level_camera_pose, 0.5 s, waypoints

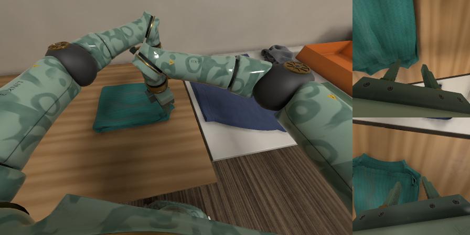R -50 372 325, 7 98 17, 55 11 -83, 55. L -90 370 527, 4 100 6, 20 -7 98, 55. Base. Head 9 54. Camera 448, 0 81 58, 100 0 0
R487593331507598517555511417055 L477593382504600506520493598055 B500500500 E500500

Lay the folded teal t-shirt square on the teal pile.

R480596329503600509519508402057 L469595383513599499482503598057
